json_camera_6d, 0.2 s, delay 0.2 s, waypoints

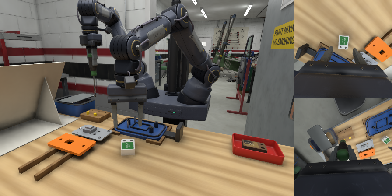R -249 -162 758, -1 96 27, 73 19 -66, 29. L -60 77 521, -1 96 28, -99 2 -11, 65. Base. Camera 1198, 1 -96 -28
{"right": {"position": [-0.249, -0.162, 0.758], "rotation": [0.689, -0.188, 0.700, 0.725, 0.194, -0.661], "gripper": 0.029}, "left": {"position": [-0.060, 0.077, 0.521], "rotation": [0.111, 0.279, -0.954, -0.994, 0.024, -0.109], "gripper": 0.065}, "base": [0.000, 0.000, 0.000]}

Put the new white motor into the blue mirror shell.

{"right": {"position": [-0.248, -0.162, 0.758], "rotation": [0.689, -0.188, 0.700, 0.725, 0.194, -0.661], "gripper": 0.000}, "left": {"position": [-0.060, 0.109, 0.529], "rotation": [0.109, 0.276, -0.955, -0.994, 0.018, -0.108], "gripper": 0.065}, "base": [0.000, -0.001, 0.000]}
